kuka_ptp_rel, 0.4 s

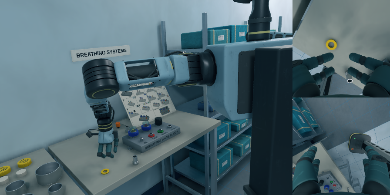R joints 102 61 -89 112 -80 99 45, 434 -241 295, 0 0 -100, -99 -13 0, 112, tips 19 -66 131, 19 66 131, -19 66 131, -19 -66 131. L joints 74 110 -107 107 -94 57 -18, 260 539 57, 1 -1 -100, 96 -26 1, 30, tips 19 23 109, 19 -23 109, -19 -23 109, -19 22 109. Torso joints 783. Base. Camera -569 444 525, 96 -11 -25, -13 -99 -9

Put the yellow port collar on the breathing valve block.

R: PTP_REL {A1 0.00, A2 -0.05, A3 -0.01, A4 -0.08, A5 0.00, A6 0.01, A7 -0.03}
L: PTP_REL {A1 -0.70, A2 1.33, A3 -0.45, A4 -2.18, A5 2.15, A6 -1.24, A7 -2.33}
L: GRIP(29.8)
